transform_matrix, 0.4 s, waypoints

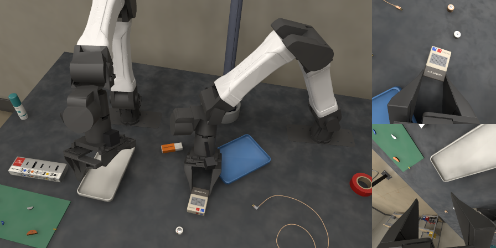R 343 -310 122, 44 9 -89, -82 44 -36, 75. L 305 -49 15, 53 1 -85, 0 -100 -1, 47. Camera 736 -37 757, -66 -8 -75, -12 99 0
right matrix: -0.363 -0.822 0.439 0.343 -0.892 0.443 0.092 -0.310 -0.270 -0.358 -0.894 0.122; gripper: 0.075
left matrix: 0.846 -0.002 0.534 0.305 -0.007 -1.000 0.006 -0.049 0.534 -0.009 -0.846 0.015; gripper: 0.047

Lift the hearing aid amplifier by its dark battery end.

right matrix: -0.363 -0.821 0.440 0.343 -0.891 0.444 0.092 -0.310 -0.271 -0.359 -0.893 0.122
left gripper: 0.051
